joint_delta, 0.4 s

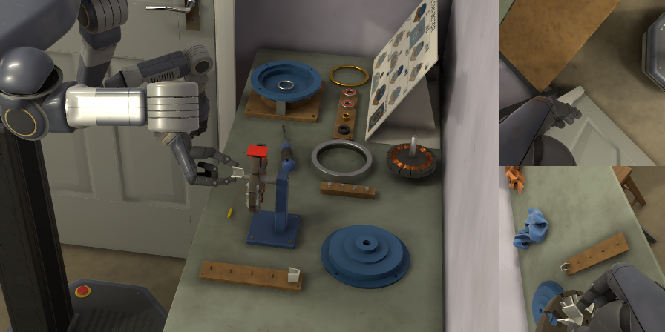R joints 6 100 -120 122 50 -101 -91, 441 -90 989, 97 14 -21, -6 -68 -73, 6, tips 15 31 125, 16 60 126, 7 44 67, -10 41 60, -21 40 54. L joints -42 -16 75 102 4 -101 -40, 188 423 742, -71 19 -68, -69 1 73, 96, tips 15 12 123, 21 -106 124, 4 -106 125, -12 -107 122, -28 -104 102. Torso joints 574. Base. Camera 719 -1451 2082, -14 78 -61, 99 17 0

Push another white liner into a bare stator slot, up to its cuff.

R497505487496487509479494t501506499i501494498m500500500r500500500l500500500 B500500500
